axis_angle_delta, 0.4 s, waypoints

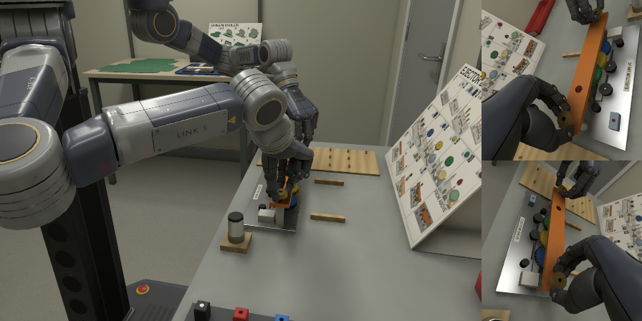R 468 -120 86, 0 0 -100, 32 95 0, 19, tips 14 29 124, 23 63 125, 6 64 125, -10 43 56, -22 42 51. L 467 117 86, -1 -1 -100, -67 74 0, 21, tips 15 -29 124, 24 -65 125, 6 -65 125, -10 -40 65, -22 -39 59. Base. Camera 545 -718 426, -22 88 -42, 97 24 -2

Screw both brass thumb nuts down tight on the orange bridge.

right position: 0.0 0.0 0.1; rotation: -0.02 0.00 -1.00 28.8; gripper: 0.5; thumb: -0.1 1.2 -0.4; index: -0.1 -0.4 -0.1; middle: 0.0 -0.7 -0.3; ring: 0.0 -0.1 0.1; little: 0.1 -0.1 0.1
left position: 0.0 0.0 0.0; rotation: 0.00 -0.01 -1.00 28.5; gripper: 0.4; thumb: 0.1 -1.2 -0.3; index: -0.1 0.8 -0.2; middle: 0.0 0.6 -0.2; ring: 0.0 0.0 -0.4; little: 0.2 0.0 -0.4
base: 0.1 0.1 0.0
